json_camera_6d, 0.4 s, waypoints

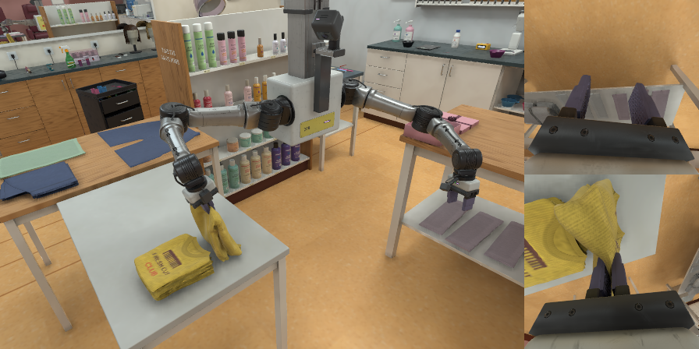R -179 111 1102, 25 74 62, 74 -56 37, 6. L 731 105 1223, 9 92 39, -29 -35 89, 57. Base. Camera 831, -5 -86 -51
{"right": {"position": [-0.179, 0.111, 1.102], "rotation": [-0.620, -0.370, 0.692, 0.744, -0.556, 0.370], "gripper": 0.006}, "left": {"position": [0.731, 0.105, 1.223], "rotation": [-0.953, 0.191, -0.236, -0.290, -0.347, 0.892], "gripper": 0.057}, "base": [0.000, 0.000, 0.000]}

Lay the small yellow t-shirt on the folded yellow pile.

{"right": {"position": [-0.198, 0.082, 1.070], "rotation": [-0.619, -0.373, 0.691, 0.754, -0.529, 0.390], "gripper": 0.002}, "left": {"position": [0.731, 0.105, 1.223], "rotation": [-0.953, 0.191, -0.236, -0.290, -0.347, 0.892], "gripper": 0.057}, "base": [0.000, 0.000, 0.000]}
